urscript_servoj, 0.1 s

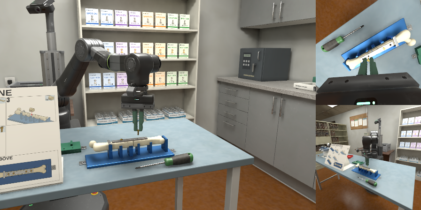R joints -29 60 29 0 91 -124, 710 290 960, 0 -1 -100, -44 -90 1, 7. Torso joints 392. Base. Camera 1522 51 1227, -91 35 -21, 36 93 1
servoj([-0.5121, 1.0456, 0.5138, -0.0028, 1.5871, -2.1717])
rq_move(238)
set_torso([0.392])
set_base([0.000, 0.000, 0.0000])

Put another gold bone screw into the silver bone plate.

servoj([-0.5103, 1.0420, 0.5284, 0.0006, 1.5701, -2.1726])
rq_move(255)
